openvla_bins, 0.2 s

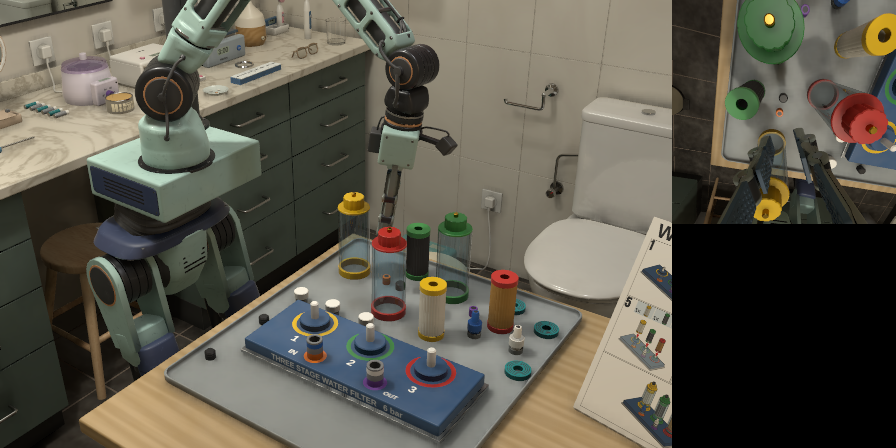R 89 -8 1412, -12 87 48, -15 47 -87, 30. Base. Camera 794, -2 -88 -47

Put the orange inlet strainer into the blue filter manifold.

130 154 144 128 127 129 55 128 128 128
